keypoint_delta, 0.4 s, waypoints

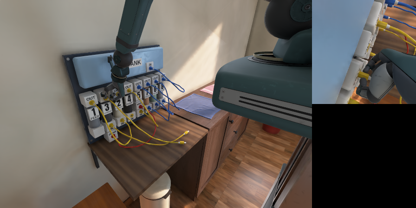R -249 291 630, -81 58 -11, 48 76 45, 6, tips 15 33 105, 18 62 108, 6 45 63. Camera 550, -1 45 89, 100 2 0

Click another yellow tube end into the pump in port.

R520481502496497501502505506t502496501i500504500m500499510
